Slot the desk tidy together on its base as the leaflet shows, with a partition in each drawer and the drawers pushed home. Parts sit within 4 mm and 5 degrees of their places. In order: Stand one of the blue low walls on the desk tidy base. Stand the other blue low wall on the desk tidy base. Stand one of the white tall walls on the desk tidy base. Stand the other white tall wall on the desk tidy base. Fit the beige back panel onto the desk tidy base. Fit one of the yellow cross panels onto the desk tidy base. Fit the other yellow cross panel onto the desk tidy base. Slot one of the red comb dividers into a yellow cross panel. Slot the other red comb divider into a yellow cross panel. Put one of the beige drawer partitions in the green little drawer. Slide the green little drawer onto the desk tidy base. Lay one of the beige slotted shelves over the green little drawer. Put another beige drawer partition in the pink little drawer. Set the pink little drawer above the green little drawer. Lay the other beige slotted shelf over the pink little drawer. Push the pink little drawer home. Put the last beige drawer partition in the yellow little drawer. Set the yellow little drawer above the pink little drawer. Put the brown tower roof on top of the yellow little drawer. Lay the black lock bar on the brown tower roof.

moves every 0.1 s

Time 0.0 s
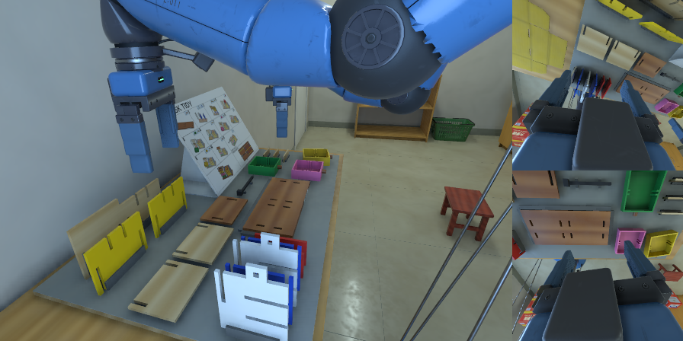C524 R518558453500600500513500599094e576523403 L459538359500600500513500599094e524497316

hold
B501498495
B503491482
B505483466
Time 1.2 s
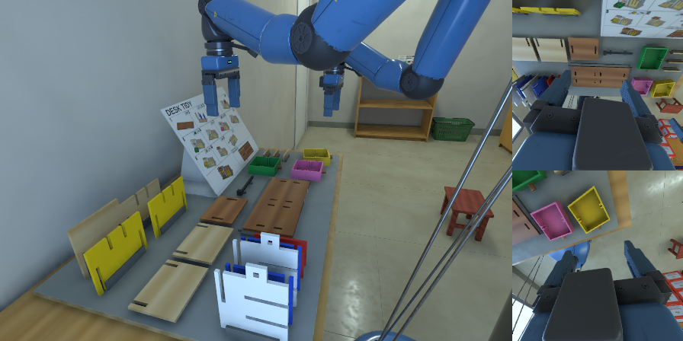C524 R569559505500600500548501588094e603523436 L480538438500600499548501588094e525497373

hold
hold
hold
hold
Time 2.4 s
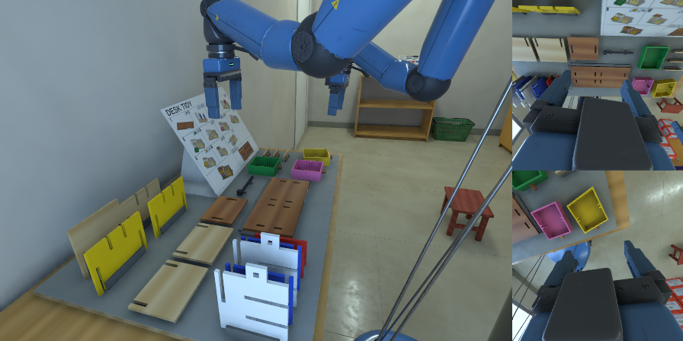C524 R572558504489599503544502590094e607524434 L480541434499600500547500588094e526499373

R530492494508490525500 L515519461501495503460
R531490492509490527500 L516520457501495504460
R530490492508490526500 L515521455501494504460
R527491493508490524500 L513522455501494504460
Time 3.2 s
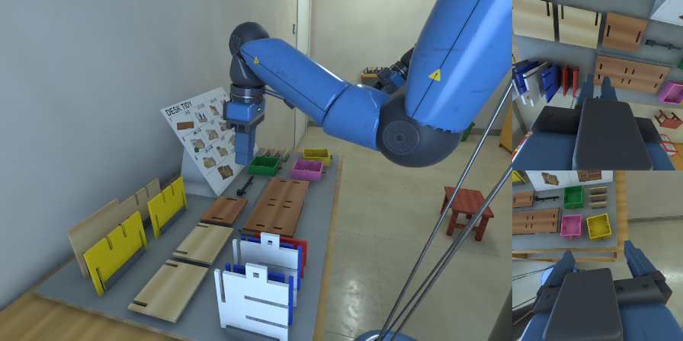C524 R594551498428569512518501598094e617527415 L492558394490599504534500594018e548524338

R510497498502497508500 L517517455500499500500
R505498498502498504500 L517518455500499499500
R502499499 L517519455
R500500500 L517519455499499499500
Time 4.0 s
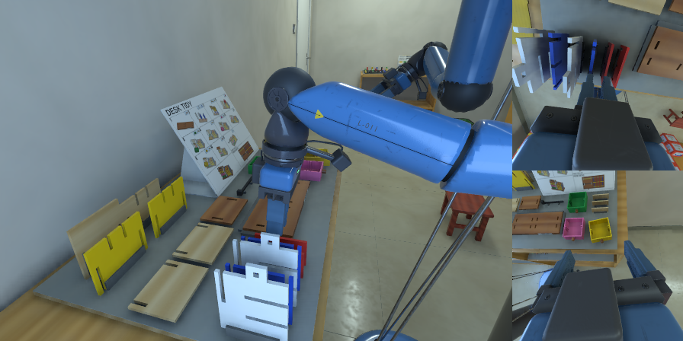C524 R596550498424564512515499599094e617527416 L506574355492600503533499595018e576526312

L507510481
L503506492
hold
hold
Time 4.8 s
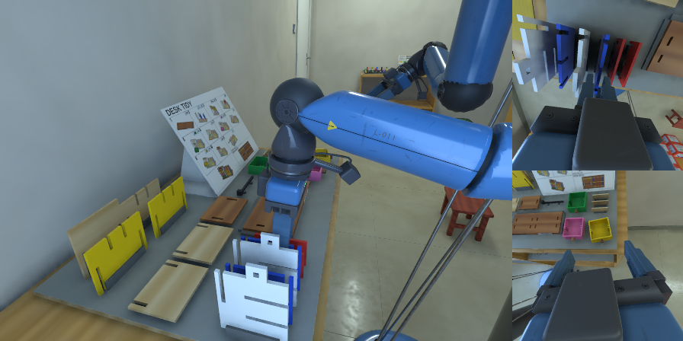C524 R596550498424564512515499599094e617527416 L507576352491600503533500595018e581525310

L500508500500500499500
L500515500
L499516500
L500514500
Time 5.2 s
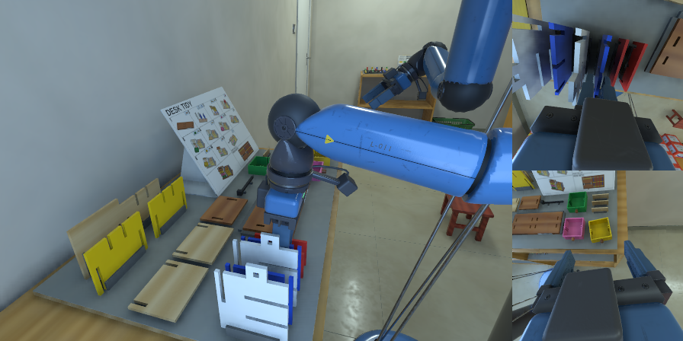C524 R596550498425564512515499599094e617527416 L507583352492600503533500595018e581525310

L500508500
hold
hold
L500500500500500500482
hold
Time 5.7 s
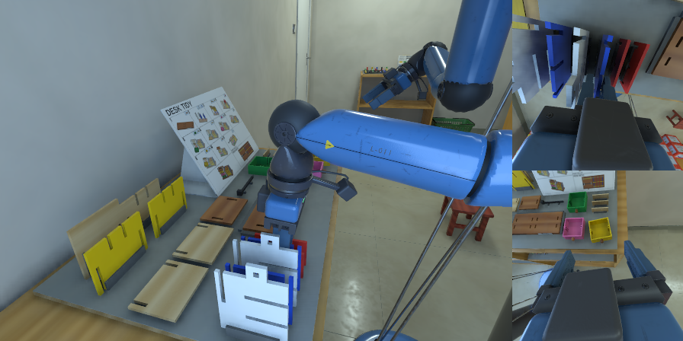C524 R596550498424564512515499599094e617527416 L507584352492600503533500595018e581525310

hold
hold
L500497500
L500486500
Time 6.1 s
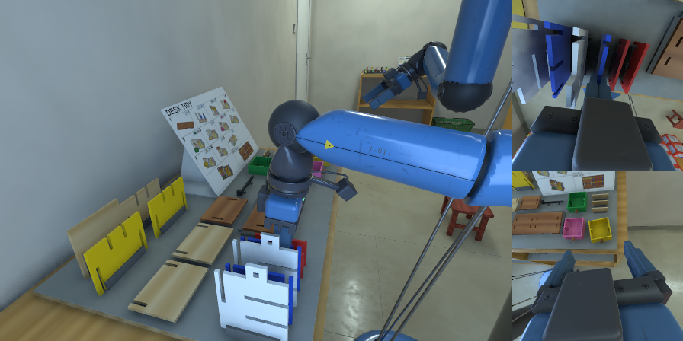C524 R596550498424564512515499599094e617527416 L507583352492600503533500595005e581525310

L500473501
L501465508500500501500
L502463518499500502500
L502466530
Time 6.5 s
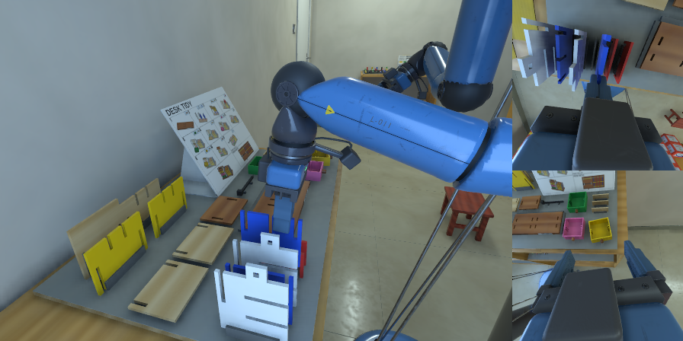C524 R596550498424564512515499599094e617527416 L508569356490599502533501595005e578526310

L502472541499500501500
L502483548500500501500
L503493552501499500500
L505501553
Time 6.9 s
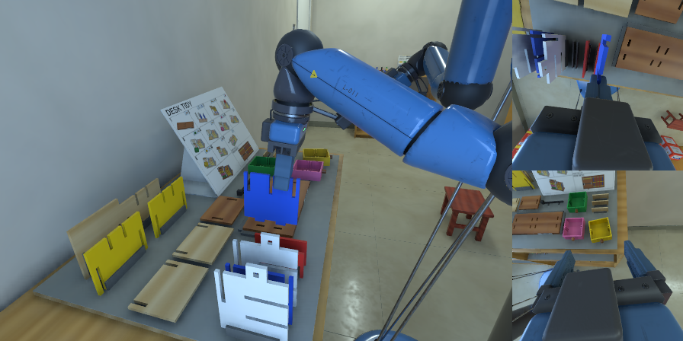C524 R596550498425564512515499599094e617527416 L509561376489599501532502595005e566527318

L506506553501499500500
L507509552501499499500
L509511552
L509512551502500499500
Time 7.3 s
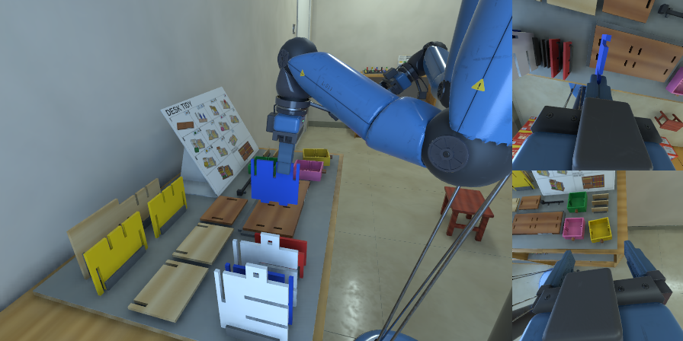C524 R596550498425564512516499599094e617527416 L513565399489599501531502595005e558526331

L510512551502500499500
L511512551
L511512551501500499500
L512512551
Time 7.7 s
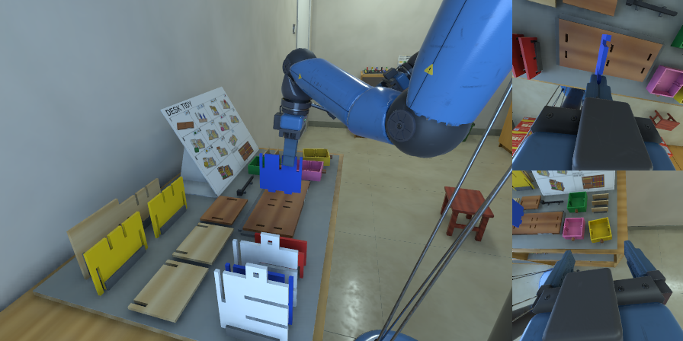C524 R596550498425564512516499599094e617527416 L519570421490600502530501595005e554522346

L513511551501501499500
L513511551501501499500
L512511550501501499500
L511510544501501499500
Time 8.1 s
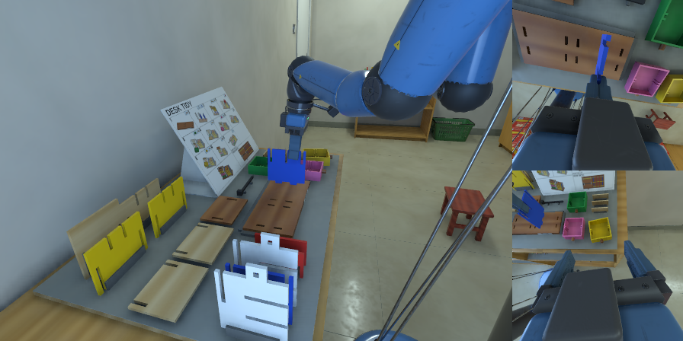C524 R596550498425564512516499599094e617527416 L525575441491600502531500595005e552514365

L510509537
L507506523
L502503508
L500502501
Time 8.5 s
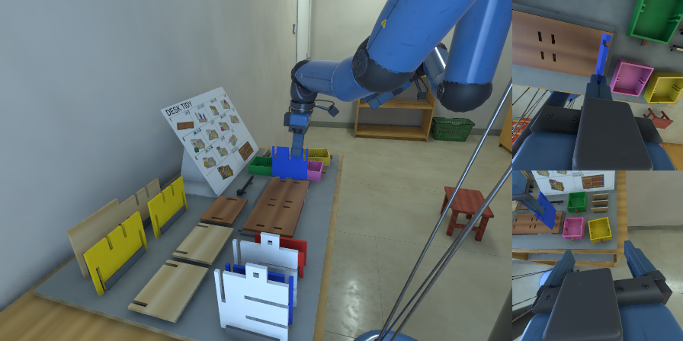C524 R596550498425564512516499599094e617527416 L529578454492600503532500595005e551507375

L500501501500501500500
hold
L500500501500500500500
hold
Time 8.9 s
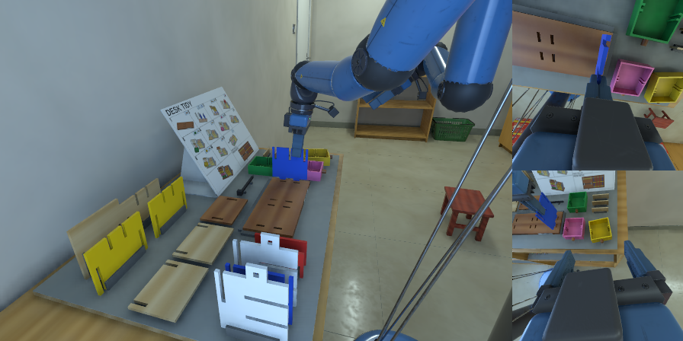C524 R596550498425564512515499599094e617527416 L529578455492600503533500595005e551506376

hold
hold
hold
L500502500
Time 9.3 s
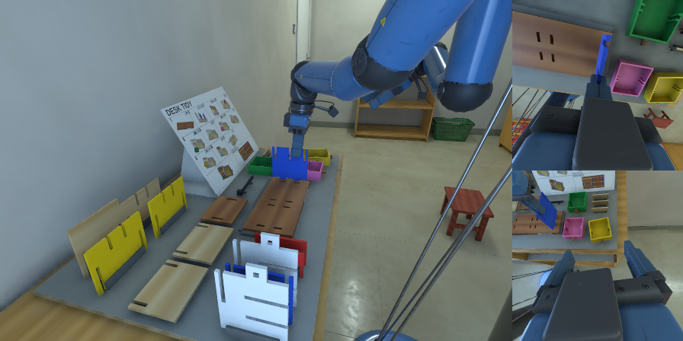C524 R596550498424564512515499599094e617527416 L529578455492600503533500595005e551506376

L500505501
L501506501
L501506500
L500503500
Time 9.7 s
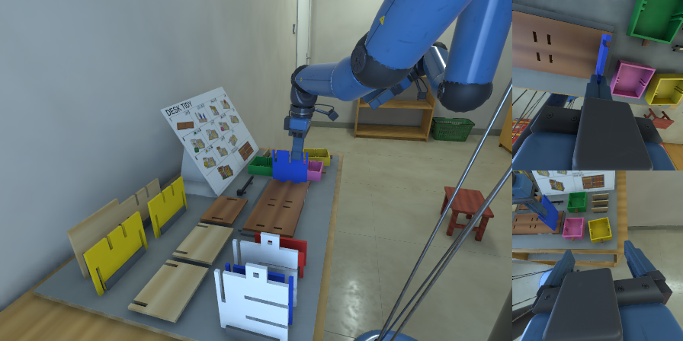C524 R596550498425564512515499599094e617527416 L529581455492600503533500595005e551505377

hold
hold
L499503501
L499505502
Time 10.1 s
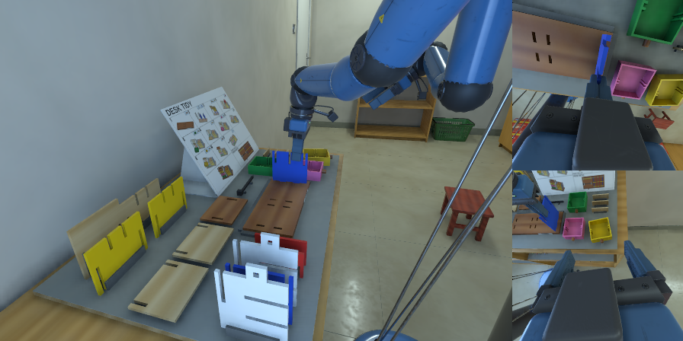C524 R596550498424564512515499599094e617527416 L529582455492600503533500595005e551505378

L499503502
L500501501500500500500
hold
hold
L499501500500500500513
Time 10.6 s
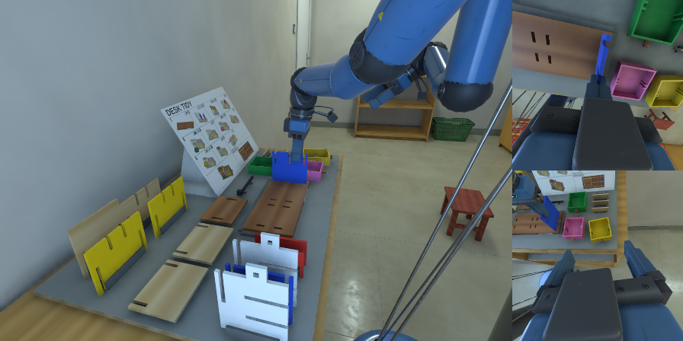C524 R596550498424564512515499599094e617527416 L529582456492600502532500595005e551504379

R500500500
hold
hold
L500500500
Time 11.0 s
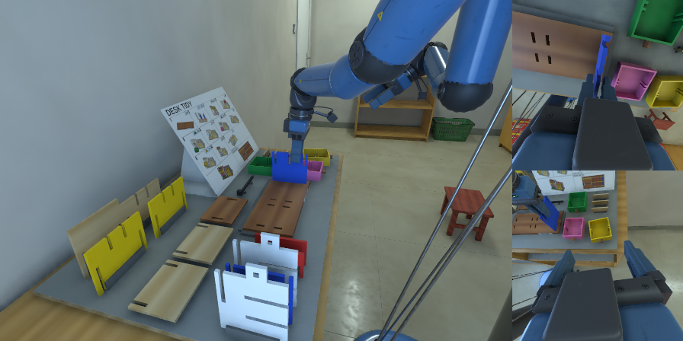C524 R596550498424564512515499599094e617527416 L529583456492600502532501595018e551504379

hold
L501492500
L500478500
L499473495
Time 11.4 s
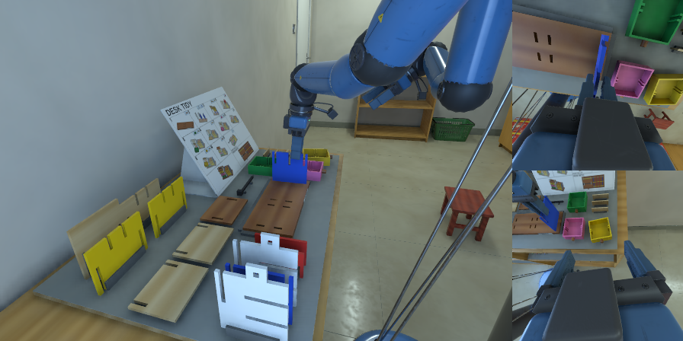C524 R596550498424564512515499599094e617527416 L529578456492600502532500595018e551505378

L497478486
L495484472500501501500
L492485458500501502500
L489486450500501502500
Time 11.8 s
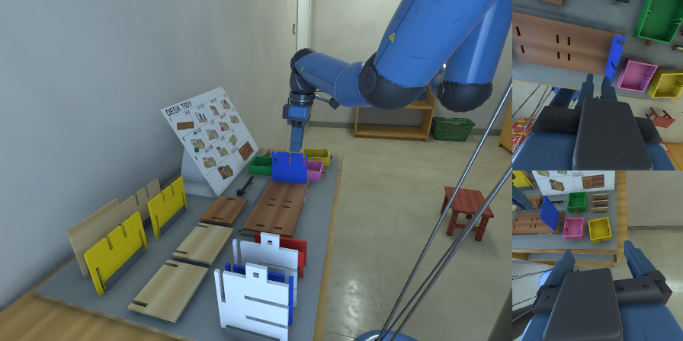C524 R596550498424564512515499599094e617527416 L526570445491600503533500594018e552514365

L489487447500501502500
L489489447
L489489448500501502500
L488489448
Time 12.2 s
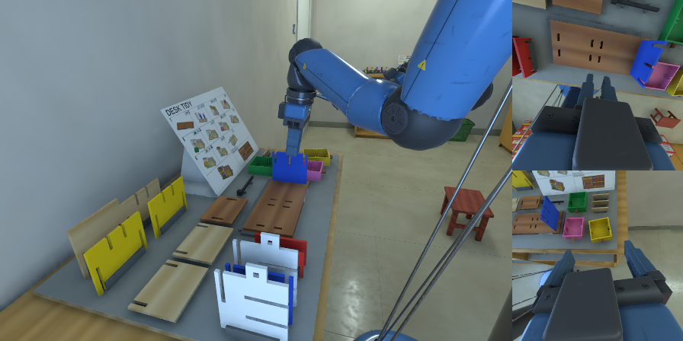C524 R596550498424564512515499599094e617527416 L521564422488599505535500594018e555523346

L488489448500500502500
L488489448501500502500
L489489447
L489489447500501501500
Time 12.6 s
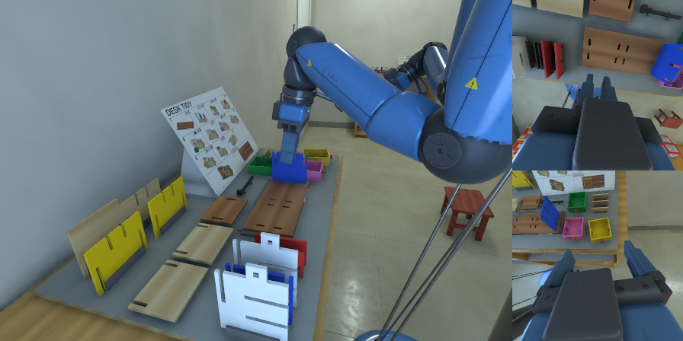C524 R596550498424564512515499599094e617527416 L515559399486599507535499594018e559527329

L488489448500501502500
L488490448
L488490448500500501500
L488491448501500501500
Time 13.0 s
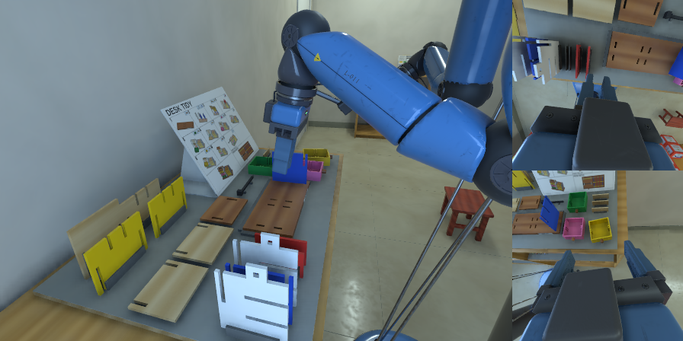C524 R596550498424564512515499599094e617527416 L509554376485598508536498593018e567527317

L489492447
L489494447
L489498447499499499500
L491505449498498498500
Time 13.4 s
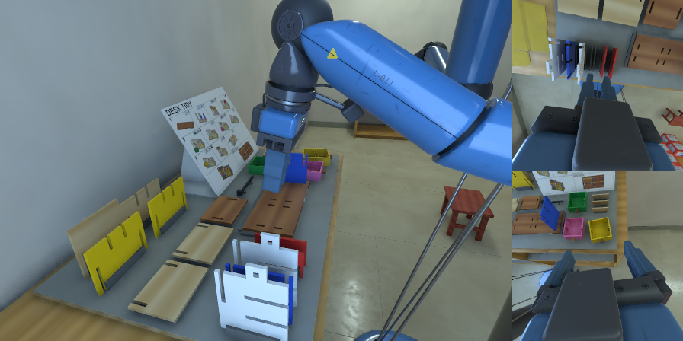C524 R596550498424564512515499599094e617527416 L503551353485598509536497593018e576526313

L494513455498498497500
L496524465497498496500
L499536476496498496500
L501540485497499497500
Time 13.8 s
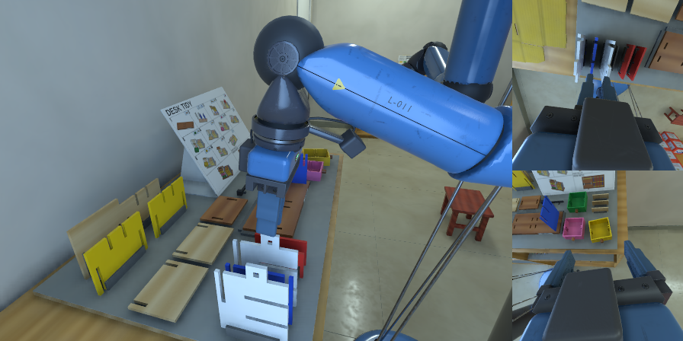C524 R596550498424564512515499599094e617527416 L501561338490599505533498594018e581526315

L501538492498499498500
L501531497
L501520499499500500500
L501510500
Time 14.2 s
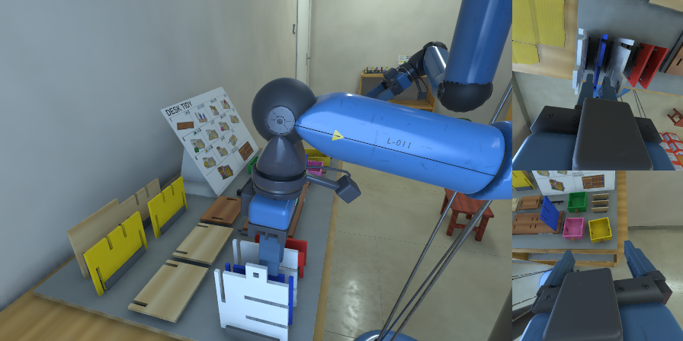C524 R596550498425564512515499599094e617527416 L501574335492600504532499595018e583525315

L500504500
hold
hold
L500508500
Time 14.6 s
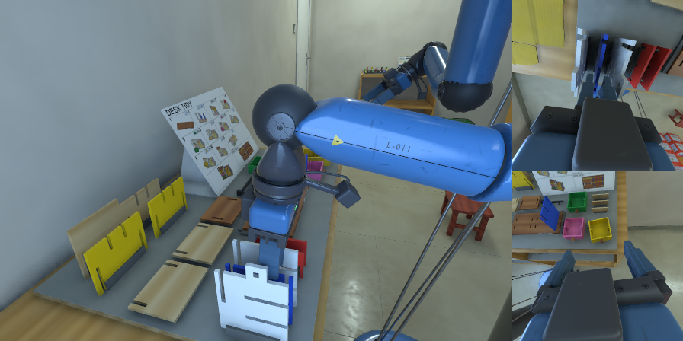C524 R596550498424564512515499599094e617527416 L501576335492600503533500595018e583525315

L499516500
L500517500
L500514500
L500509500
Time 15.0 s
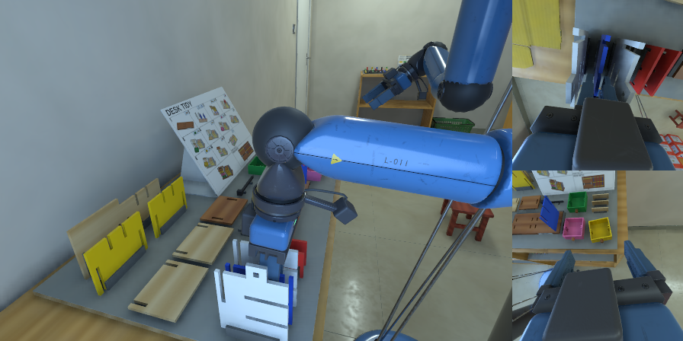C524 R596550498425564512515499599094e617527416 L501583335492600503533500595018e583525315

hold
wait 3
L500500500500500500482
hold
hold
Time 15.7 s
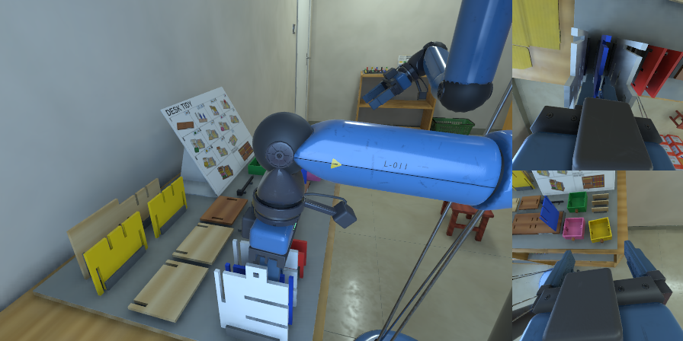C524 R596550498424564512515499599094e617527416 L501584335492600503533500595018e583525315

hold
hold
hold
L500497500
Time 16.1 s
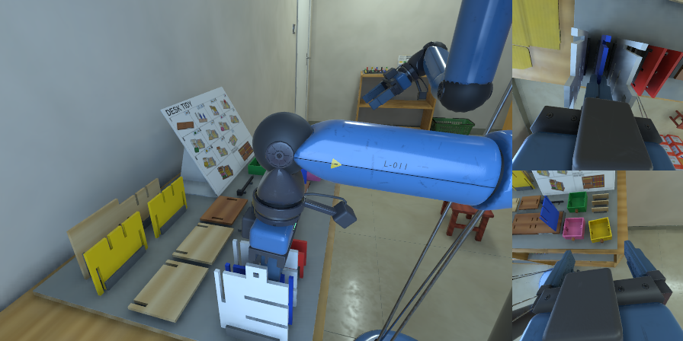C524 R596550498424564512515499599094e617527416 L501584335492600503533500595005e583525315

L500485500
L499471500
L495458502499500501500
L489451505498500503500
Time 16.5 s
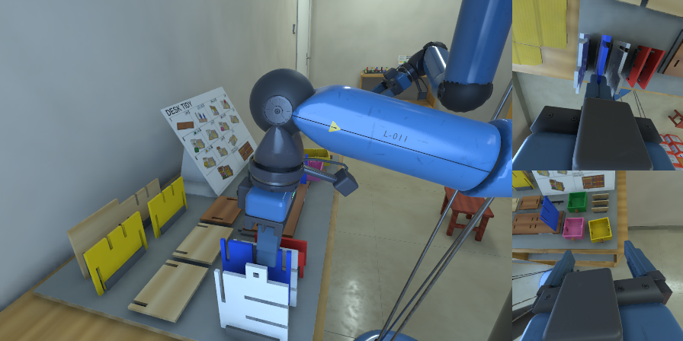C524 R596550498424564512515499599094e617527416 L500572336491600503532500595005e582525315

L483451510498501504500
L477454515498501506500
L474461523498500508500
L476469529498500508500
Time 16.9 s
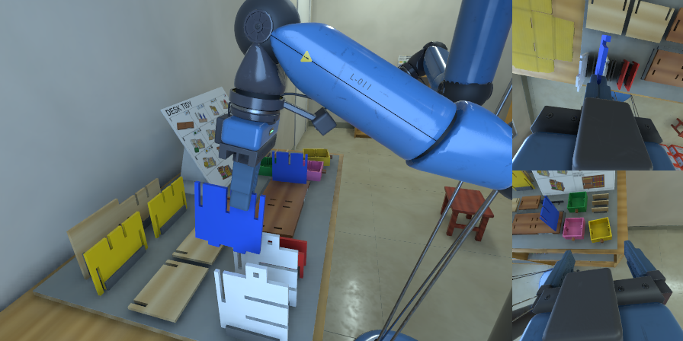C524 R596550498425564512515499599094e617527416 L490550345480598499533507594005e570527317

L483480536499500508500
L491492542500500508500
L500503546501500506500
L508510549502500504500
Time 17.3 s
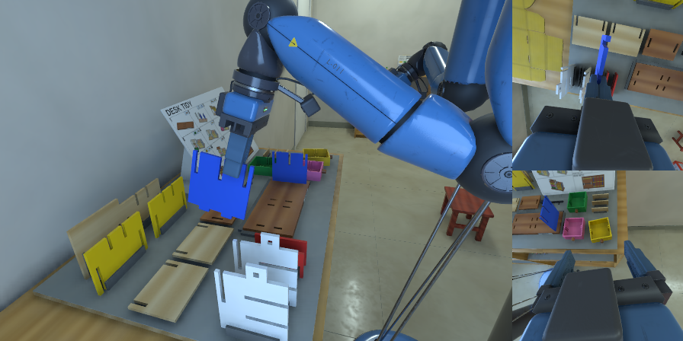C524 R596550498425564512515499599094e617527416 L488548364470595499531511594005e563527321

L514516549
L518519548502500500500
L520521546503500498500
L521522545503500496500
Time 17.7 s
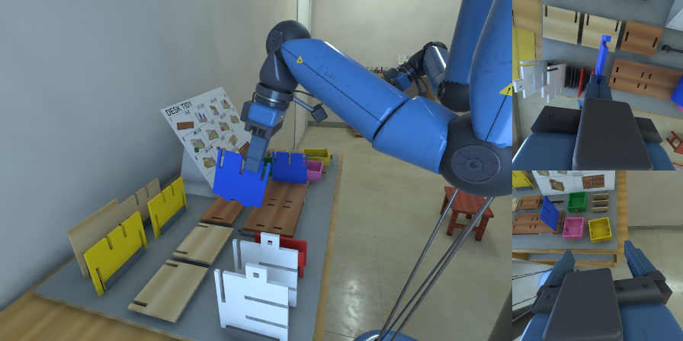C524 R596550498425564512515499599094e617527416 L497557385471596501531508595005e561527324

L522522544502500495500
L523523545501500495500
L524523545501500494500
L523522544502500493500
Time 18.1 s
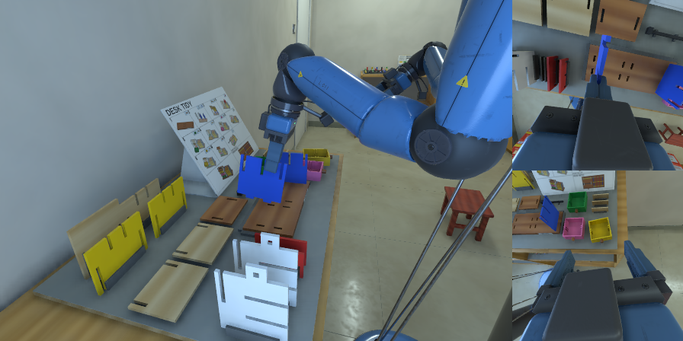C524 R596550498425564512516499599094e617527416 L506565402477597501531506595005e557526333

L523522544502500493500
L522522544501501492500
L520520540501501492500
L516517534501500493500
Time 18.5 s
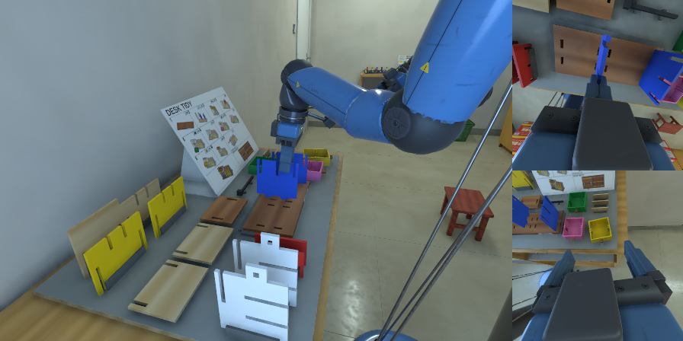C524 R596550498425564512516499599094e617527416 L517576423489599502532501595005e554523346

L509512521
L504506508501500498500
L501502501
L500501500
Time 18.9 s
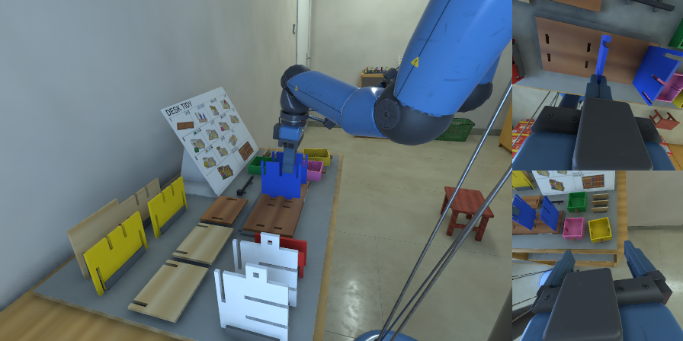C524 R596550498425564512515499599094e617527416 L519578427492600503532500595005e553521350

hold
hold
hold
hold
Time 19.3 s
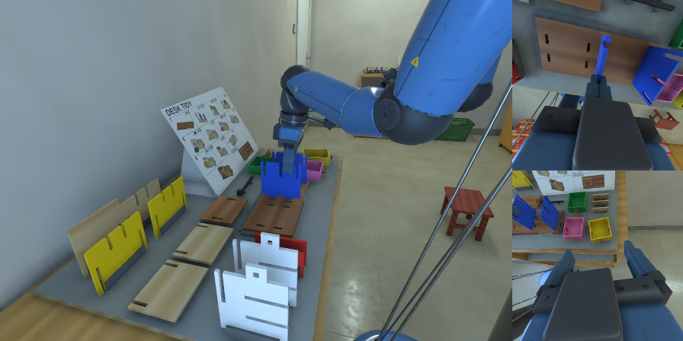C524 R596550498425564512515499599094e617527416 L519579427492600503532500595005e553521351

L500502500
L500504499
L500505499
L500506500
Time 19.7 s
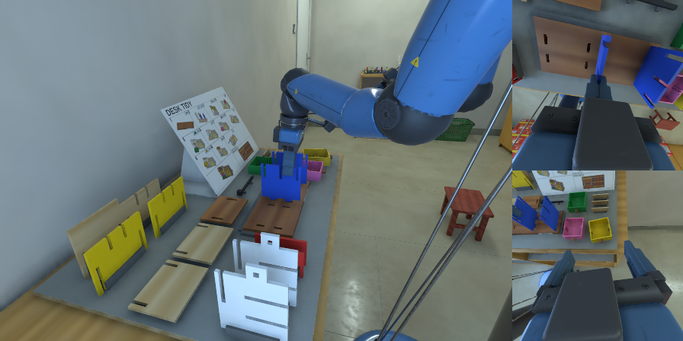C524 R596550498424564512515499599094e617527416 L519580427492600503532500595005e553521350

hold
L500501500
hold
hold
L500502501
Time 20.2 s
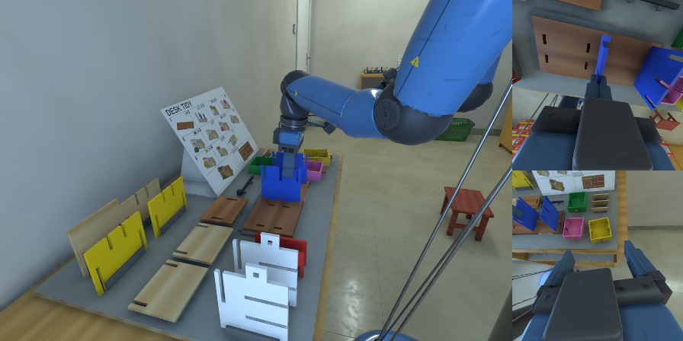C524 R596550498424564512515499599094e617527416 L519581427492600503532500595005e553521351

L499504502
hold
L499501501500500500500
hold
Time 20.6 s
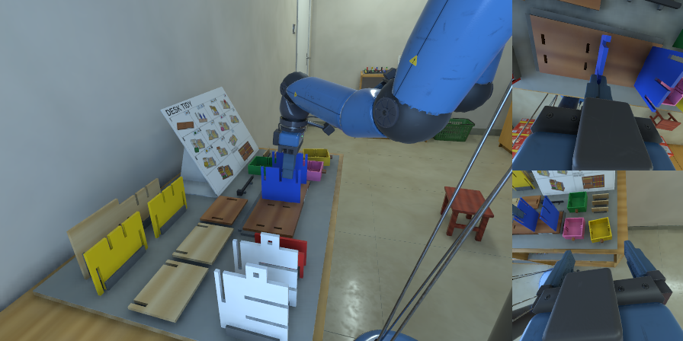C524 R596550498424564512515499599094e617527416 L519582427492600502532500595005e552520351

hold
L499501500501500500513
hold
hold
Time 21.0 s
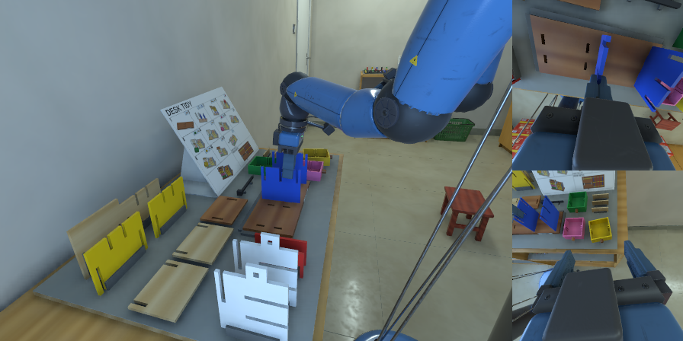C524 R596550498424564512515499599094e617527416 L519582427492600503532500595005e552521351

hold
hold
hold
L500497500
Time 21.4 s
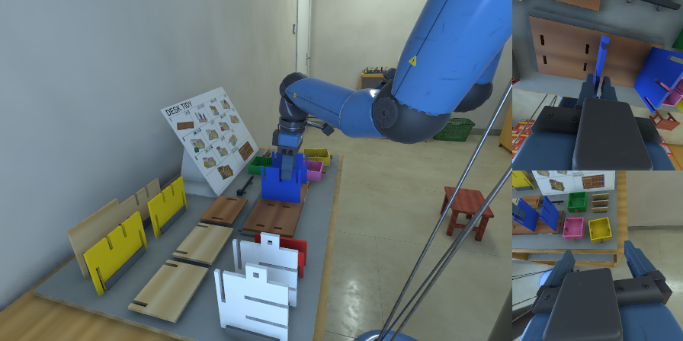C524 R596550498425564512515499599094e617527416 L519583427492600503532500595018e552521351

L500485500
L500474498
L499475490
L497482479499500500500
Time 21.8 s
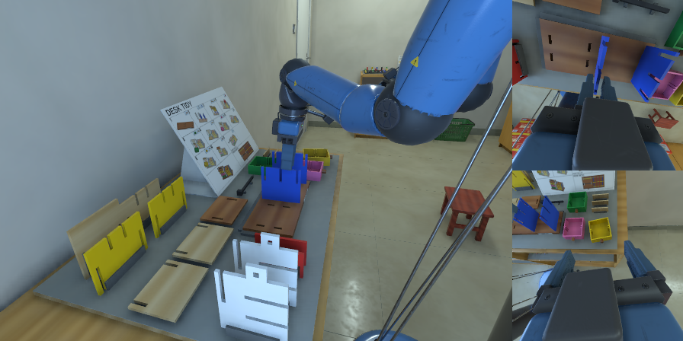C524 R596550498424564512515499599094e617527416 L518574426492600503532500595018e552521350

L493484466
L491484455499501500500
L490484450
L490485449498500500500
